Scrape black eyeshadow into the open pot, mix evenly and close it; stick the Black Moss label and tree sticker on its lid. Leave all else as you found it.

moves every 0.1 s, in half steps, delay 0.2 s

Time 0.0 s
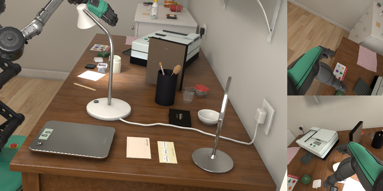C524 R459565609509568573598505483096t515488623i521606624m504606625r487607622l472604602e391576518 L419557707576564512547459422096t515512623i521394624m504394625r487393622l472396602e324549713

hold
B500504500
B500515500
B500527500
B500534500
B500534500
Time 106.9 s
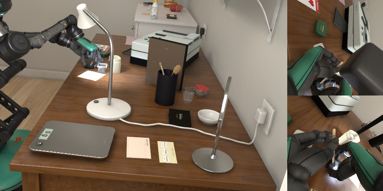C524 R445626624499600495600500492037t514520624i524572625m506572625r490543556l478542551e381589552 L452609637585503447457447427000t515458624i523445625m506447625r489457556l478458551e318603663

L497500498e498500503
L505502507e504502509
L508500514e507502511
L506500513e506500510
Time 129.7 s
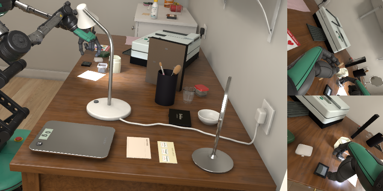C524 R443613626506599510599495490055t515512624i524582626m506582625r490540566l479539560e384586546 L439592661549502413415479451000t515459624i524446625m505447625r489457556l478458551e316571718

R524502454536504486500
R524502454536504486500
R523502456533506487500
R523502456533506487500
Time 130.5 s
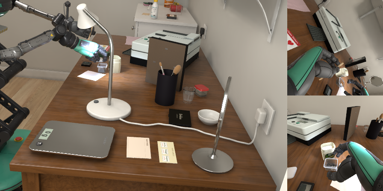C524 R454613608527579556596484476055t515512624i524582626m506582625r490540566l479539560e366591520 L439592661549502413415479451000t515459624i524446625m505447625r489457556l478458551e316571718

R516516493509502496500
R514518504
hold
R502502501500500500500
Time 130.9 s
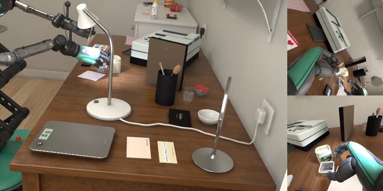C524 R459616604533568566594482471055t515512624i524582626m506582625r490540566l479539560e361592517 L439592661549502413415479451000t515459624i524446625m505447625r489457556l478458551e316571718

Lt501482493i498509496m501508496
hold
hold
hold
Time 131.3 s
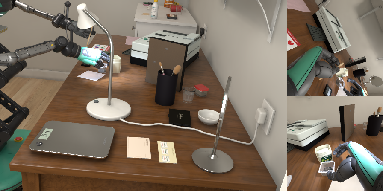C524 R459617604533568566594482471055t515512624i524582626m506582625r490540566l479539560e362593518 L439592661549502413415479451000t515459624i524447625m506447625r489457556l478458551e316571718

hold
hold
hold
hold
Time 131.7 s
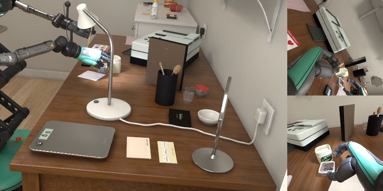C524 R459617604533568566594482471055t515512624i524582626m506582625r490540566l479539560e362593518 L439592661549502413415479451000t515459624i524447625m507447625r489457556l478458551e316571718

Lm498509495
hold
R500512507500498500500
R503528518500496500500
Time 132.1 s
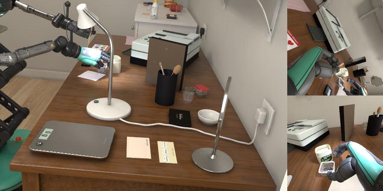C524 R459617604533568566594482471055t515512624i524582626m506582625r490540566l479539560e362593518 L439592661549502413415479451000t515459624i524447625m506447625r489457556l478458551e316571718

R502532520
R501524514
R500518512
R501516510
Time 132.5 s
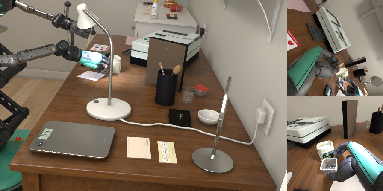C524 R460622608531568567595482473055t515512624i524582626m506582625r490540566l479539560e362594521 L439592661549502413415479451000t514459624i524447625m505447625r489457556l478458551e316571718

R500510507
hold
hold
hold
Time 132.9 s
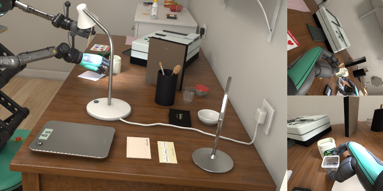C524 R460625610532568567595482473055t515512624i524582626m506582625r490540566l479539560e361595524 L439592661549502413415479451000t514459624i524447625m505447625r489457556l478458551e316571718

hold
R498500499t500505500i500496500m500495500
R497500498i500495500
Rt500505500i500495500m500495500
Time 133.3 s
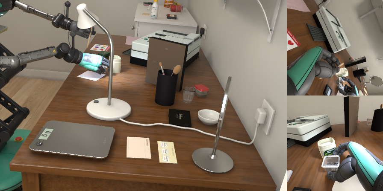C524 R460625610532568567595482473055t515512624i524582626m506582625r490540566l479539560e361595524 L439592661549502413415479451000t514459624i524447625m505447625r489457556l478458551e316571718

Rt500504500i500494500m500495500
Rt500504500i500495500m500495500
Rt500504500i500494500m500495500
Rt500499500i500497500m500495500
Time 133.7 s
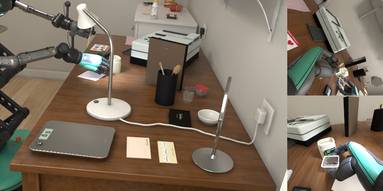C524 R459625609532568567595482473042t515518624i524574626m506574625r490540566l479539560e361595523 L439592661549502413415479451000t514459624i524447625m505447625r489457556l478458551e316571718

Ri500500499m500495500
Rt500501500i500498500m500499500
Rt500509499i500495500m500498499r500500499l500501499
Rt501516498i499492499m500495498r500500497l501500497
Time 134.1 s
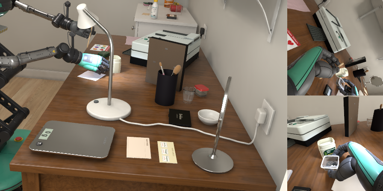C524 R459625609532568567595482473038t515517625i524571625m506569626r490540566l479539560e361595523 L439592661549502413415479451000t514459624i524447625m505447625r489457556l478458551e316571718

Rt501518496i499491498m499492497l501500497
Rm499491497r500500497l501500497
Rt501518496i499491498m499490497r500500497l501500497
Rm500490497
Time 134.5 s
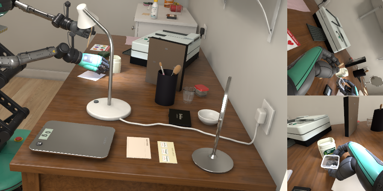C524 R459625609532568567595482473033t515521624i524568625m506569625r490540563l479539557e361595523 L439592661549502413415479451000t514459624i524447625m505447625r489457556l478458551e316571718

Rr500500497l500500498
hold
Rr500501497l500501498
hold
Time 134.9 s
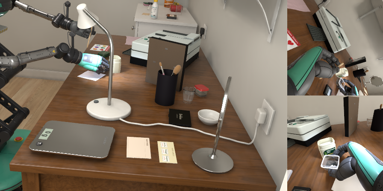C524 R459625609532568567595482473033t515521624i524568625m506568625r490540560l479539554e361595523 L439592661549502413415479451000t514459624i524447625m505447625r489457556l478458551e316571718

Lt502481492i497509496
Rr499501499l500501499
hold
hold
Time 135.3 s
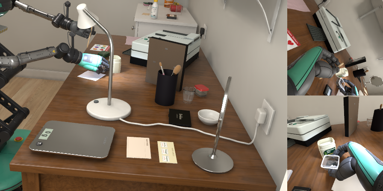C524 R459625609532568567595482473033t515521624i524568625m506568625r490541558l479540552e361595523 L439592661549502413415479451000t514459624i524447625m505447625r489457556l478458551e316571718

Rr500501499l500501499
hold
hold
hold
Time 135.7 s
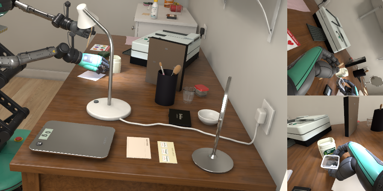C524 R459625609532568567595482473033t515521624i524568625m506568625r490542557l478541552e361595523 L439592661549502413415479451000t514458624i523447625m505447625r489457556l478458551e316571718

hold
hold
hold
hold
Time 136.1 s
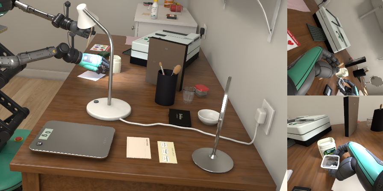C524 R459625609532568567595482473032t515521624i524568625m506568625r490542556l478542551e361595523 L439592661549502413415479451000t514458624i523447625m505447625r489457556l478458551e316571718

hold
R492494502t501519496i499491498r500501499 L505498475502500497500
R481488505501500503500 L511496449504502493500t502482493m500508496
R473492507502504513500 L513496438505502491500
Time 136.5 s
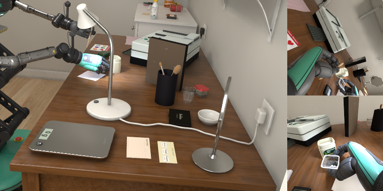C524 R459625609532568567595482473032t515521624i524568625m506568625r490542556l478542551e361595523 L439592661550502413415479451000t514458624i523447625m505447625r489457556l478458551e316571718

R468498512501506522500e504496498 L513496438505504491500
R470502513501504522500 L512496440505504491500
R478504510502502517500 L513496441507502492500
R487504506 L512496440507502492500
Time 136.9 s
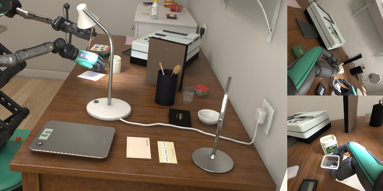C524 R453623612526570566595493470032t515521624i524567625m506568625r490543556l478542551e360595523 L442591647548502412413487453000t514459624i523447625m506447625r489457556l478458551e319581712

R494504503 L512496440505504491500
R497506501 L512498440505504491500
R500508500 L513498441504504493500
L514498443504504493500
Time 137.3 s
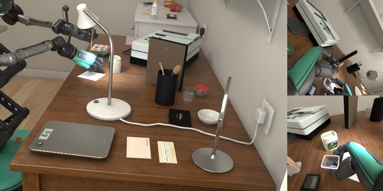C524 R450624613523571567595498469032t515521624i524567625m506568625r490543556l478542551e360595523 L444590636546502411412494454000t514459624i523447625m506447625r489457556l478458551e324589704

L515500446504502493500e529524470
L519510446505502496500e530524464
L524516449e529526457
L516512468500500500500t502483493i498508497e519516472
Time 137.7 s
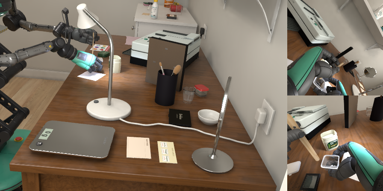C524 R450625613523571567595498470032t515521624i524567625m506568625r490543556l478542551e360596523 L447590622544502410410501456000t514458624i523447625m506447625r489457556l478458551e330596696

Rt500520495
hold
hold
hold
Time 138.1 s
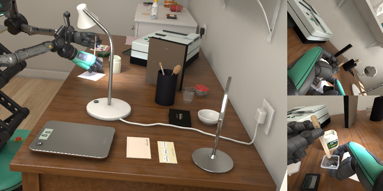C524 R450625613523571567595498470032t515521624i524567625m506568625r490543556l478542551e360596523 L450592616544503410410501456000t515458624i523446625m506447625r489457556l478458551e334599690

hold
hold
hold
hold
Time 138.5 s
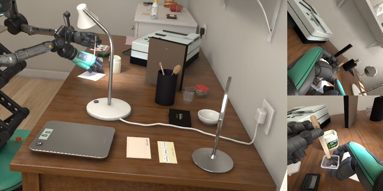C524 R450625613523571567595498470032t515521624i524567625m506568625r490543556l478542551e360596523 L450592616544503410410501456000t515458624i523446625m506447625r489457556l478458551e334599691

hold
hold
hold
hold
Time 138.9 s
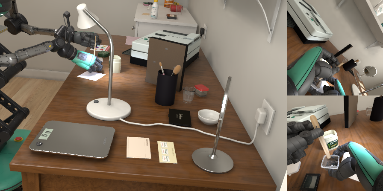C524 R450625613523571567595498470032t515521624i524567625m506568625r490543556l478542551e360596523 L450592616544503410410501456000t515458624i523446625m506447625r489457556l478458551e334599691

hold
hold
hold
hold
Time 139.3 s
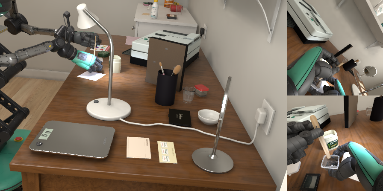C524 R450625613523571567595498470032t515521624i524567625m506568625r490543556l478542551e360596523 L450592616544503410410501456000t515458624i523446625m506447625r489457556l478458551e334599691

hold
hold
hold
hold
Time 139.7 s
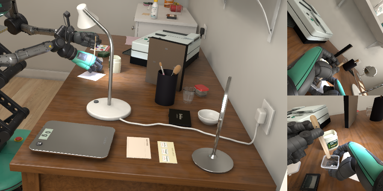C524 R450625613523571567595498470032t515521624i524567625m506568625r490543556l478542551e360596523 L450592616544503410410501456000t515458624i523446625m506447625r489457556l478458551e334599691

Rt501520495m500492498
hold
hold
hold
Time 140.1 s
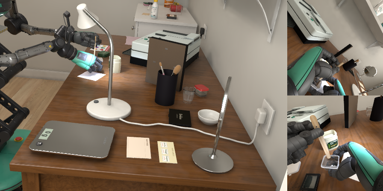C524 R450625613523571567595498470032t515521624i524568625m507569625r490543556l478542551e360596523 L450592616544503410410501456000t515458624i523446625m506447625r489457556l478458551e334599691

hold
Lt501483494
hold
hold
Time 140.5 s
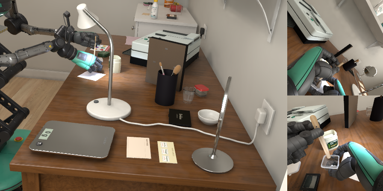C524 R450625613523571567595498470032t515521624i524568625m507569625r490543556l478542551e360596523 L450592616544503410410501456000t514458624i523446625m506447625r489457556l478458551e334599691

hold
hold
hold
hold
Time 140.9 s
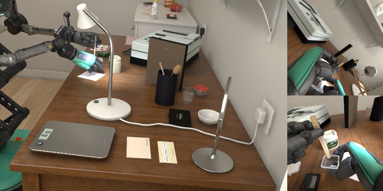C524 R450625613523571567595498470032t515521624i524568625m507569625r490543556l478542551e360596523 L450592616544503410410501456000t514458625i523446625m506447625r489457556l478458551e334599691

hold
hold
hold
hold
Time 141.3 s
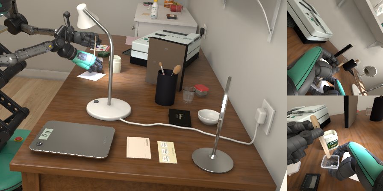C524 R450625613523571567595498470032t515521624i524568625m507569625r490543556l478542551e360596523 L450592616544503410410501456000t514458625i523446625m506447625r489457556l478458551e334599691

hold
hold
hold
hold
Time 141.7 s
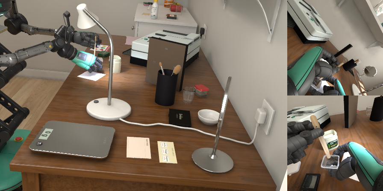C524 R450625613523571567595498470032t515521624i524568625m507569625r490543556l478542551e360596523 L450592616544503410410501456000t514458625i523446625m506447625r489457556l478458551e334599691

hold
Rt502520495
hold
hold
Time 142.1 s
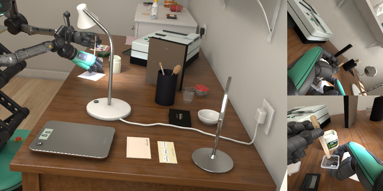C524 R450625613523571567595498470032t515521624i524568625m507569625r490543556l478542551e360596523 L450592616544503410410501456000t514458625i523446625m506447625r489457556l478458551e334599691

hold
hold
hold
hold
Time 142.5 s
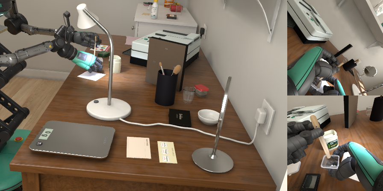C524 R450625613523571567595498470032t515521624i524568625m507569625r490543556l478542551e360596523 L450592616544503410410501456000t514458625i523446625m506447625r489457556l478458551e334599691

hold
hold
hold
hold
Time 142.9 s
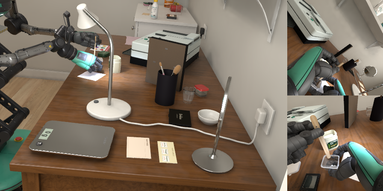C524 R450625613523571567595498470032t515521624i524568625m507569625r490543556l478542551e360596523 L450592616544503410410501456000t514458625i523446625m506447625r489457556l478458551e334599691

hold
hold
hold
hold
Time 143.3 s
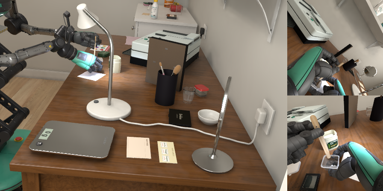C524 R450625613523571567595498470032t515521624i524568625m507569625r490543556l478542551e360596523 L450592616544503410410501456000t514458625i523446625m506447625r489457556l478458551e334599691

hold
hold
hold
Lt500483493i499508497
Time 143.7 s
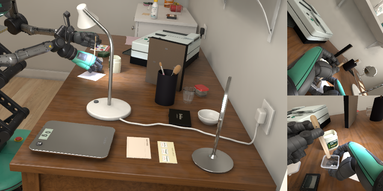C524 R450625613523571567595498470032t515521624i524568625m507569625r490543556l478542551e360596523 L450592616544503410410501456000t514458625i523446625m506447625r489457556l478458551e334599691

hold
hold
hold
hold
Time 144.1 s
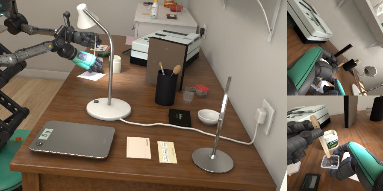C524 R450625613523571567595498470032t515521624i524568625m507569625r490543556l478542551e360596523 L450592616544503410410501456000t514458624i523446625m506446625r489457556l478458551e334599691

hold
hold
hold
hold
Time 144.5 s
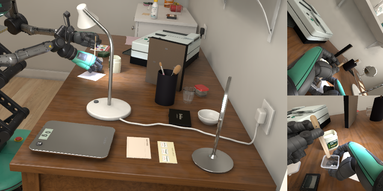C524 R450625613523571567595498470032t515521624i524568625m507569625r490543556l478542551e360596523 L450592616544503410410501456000t514458624i524446625m506446625r489457556l478458551e334599691

hold
hold
hold
hold
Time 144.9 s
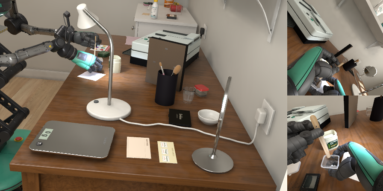C524 R450625613523571567595498470032t515521624i524568625m507569625r490543556l478542551e360596523 L450592616544503410410501456000t514458624i524446625m506446625r489457556l478458551e334599691

hold
hold
hold
hold
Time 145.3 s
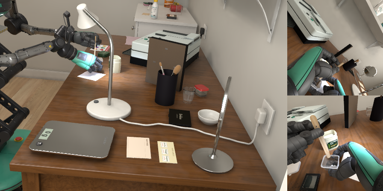C524 R450625613523571567595498470032t515521624i524568625m507569625r490543556l478542551e360596523 L450592616544503410410501456000t514458624i524446625m506446625r489457556l478458551e334599691

hold
L503518502502492501500
L505536503503484502500
L503544502502488501500
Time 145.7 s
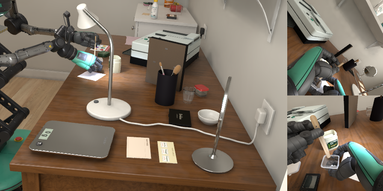C524 R450625613523571567595498470032t515521624i524568625m507569625r490543556l478542551e360596523 L450593616545503411411501455000t514458624i524446625m506446625r489457556l478458551e334599691

L500540500t502483493
L500526500
hold
hold
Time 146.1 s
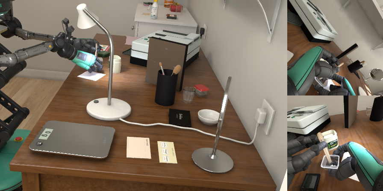C524 R450625613523571567595498470032t515521624i524568625m507569625r490543556l478542551e360596523 L451601617551504414414501449000t514458624i524446625m506446625r489457556l478458551e329602681

hold
hold
hold
hold
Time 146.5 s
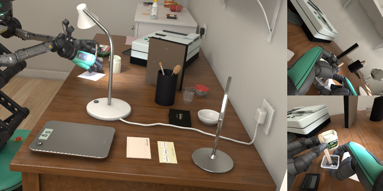C524 R450625613523571567595498470032t515521624i524568625m507569625r490543556l478542551e360596523 L451602617551504414414501449000t514458624i524446625m506447625r489457556l478458551e329602680

hold
hold
hold
hold
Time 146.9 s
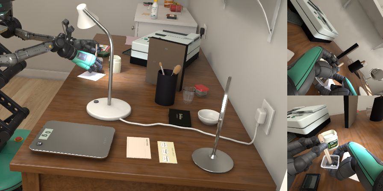C524 R450625613523571567595498470032t515521624i524568625m507569625r490543556l478542551e360596523 L451602617551504414414501449000t514458624i524446625m506447625r489457556l478458551e329602680

hold
L500504500
L500510500
L500512500
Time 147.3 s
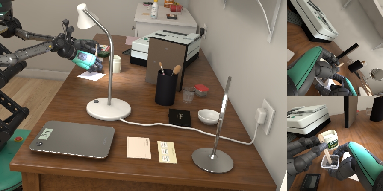C524 R450625613523571567595498470032t515521624i524568625m507569625r490543556l478542551e360596523 L451602617551504414414501449000t514458624i524446625m506447625r489457556l478458551e329602680

L502510501
hold
hold
hold
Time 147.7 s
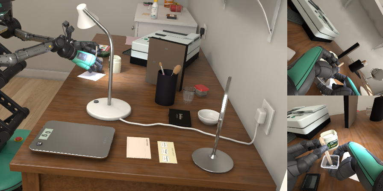C524 R450625613523571567595498470032t515521624i524568626m507569625r490543556l478542551e360596523 L452604617551504414414501449000t515458624i524446625m506447625r489457556l478458551e328603679

hold
hold
hold
hold
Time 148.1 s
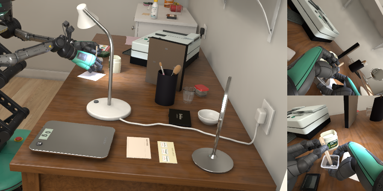C524 R450625613523571567595498470032t515521624i524568626m507569625r490543556l478542551e360596523 L452604617551504414414501449000t515458624i524446625m506447625r489457556l478458551e328603679

hold
hold
hold
hold
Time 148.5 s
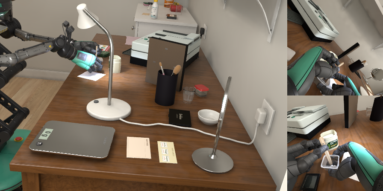C524 R450625613523571567595498470032t515521624i524568626m507569625r490543556l478542551e360596523 L452604617551504414414501449000t515458624i524446625m506447625r489457556l478458551e328603679

hold
hold
hold
hold
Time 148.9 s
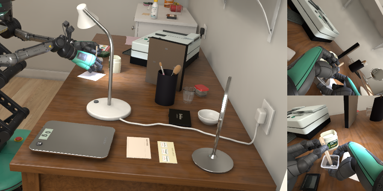C524 R450625613523571567595498470032t515521624i524568626m507569625r490543556l478542551e360596523 L452604617551504414414501449000t515458624i524446625m506447625r489457556l478458551e328603679

hold
hold
hold
hold
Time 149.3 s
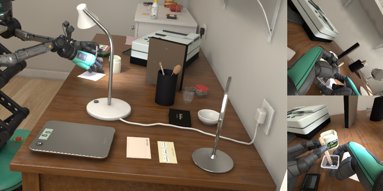C524 R450625613523571567595498470032t515521624i524568626m507569625r490543556l478542551e360596523 L452604617551504414414501449000t515458624i524446625m506447625r489457556l478458551e328603679

hold
hold
hold
hold
